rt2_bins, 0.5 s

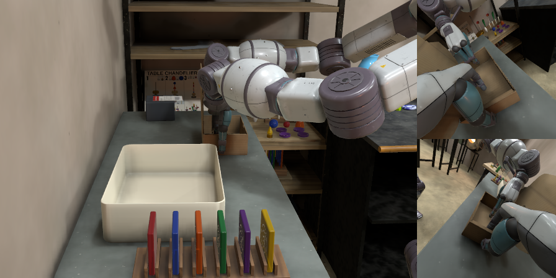R 753 -249 38, 0 11 -99, -8 99 11, 0, tips 21 44 152, 26 68 152, 9 56 78. L 741 -74 27, -1 8 -100, -14 99 8, 47, tips 22 -11 153, 22 -103 155, 9 -55 93. Base. Camera 651 1312 504, 9 -94 -32, -100 -10 1

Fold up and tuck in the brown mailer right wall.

0 128 127 129 173 132 129 255 128 128 128 128 127 128 128 128 128 128 128 128 128 128 128 186 127 126 128 128 128 128 128 128 128 128 128 128
